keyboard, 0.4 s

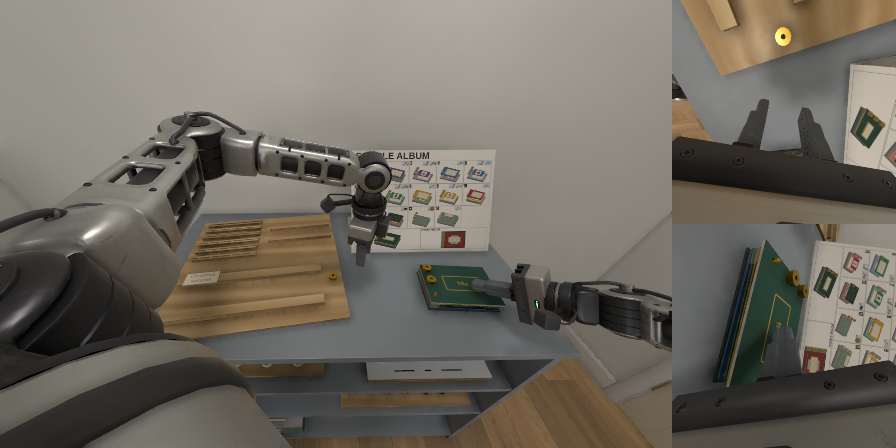R 329 423 325, -58 50 64, -34 -86 37, 0. L 65 378 379, 0 100 0, 37 0 93, 36. Base. Camera 486, 0 60 80, 100 0 0

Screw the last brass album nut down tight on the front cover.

L> a63 f15 w8 q23
